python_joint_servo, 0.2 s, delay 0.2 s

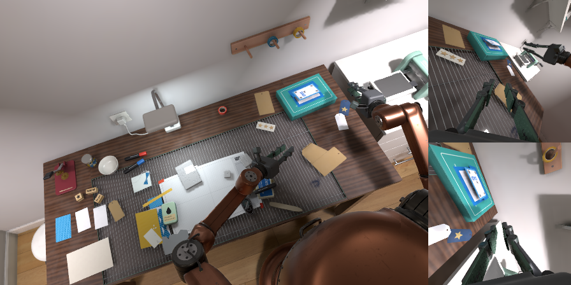R joints -17 32 43 113 -148 54 -81, 448 -691 979, 74 -48 -47, 39 -26 88, 16. L joints 65 19 -92 80 -32 7 -56, 473 -297 919, 3 -91 -42, -87 -23 43, 30. Torso joints 456. Camera 214 154 2048, 41 -21 -89, -68 -72 -14
right.servo_j([-0.292, 0.567, 0.743, 1.968, -2.575, 0.936, -1.416])
right.gripper.move(0.016)
left.servo_j([1.143, 0.330, -1.607, 1.393, -0.561, 0.129, -0.974])
left.gripper.move(0.030)
torso.move(0.456)

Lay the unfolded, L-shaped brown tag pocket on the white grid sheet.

right.servo_j([-0.293, 0.567, 0.743, 1.967, -2.574, 0.935, -1.417])
left.servo_j([1.217, 0.160, -1.639, 1.172, -0.646, 0.272, -1.147])
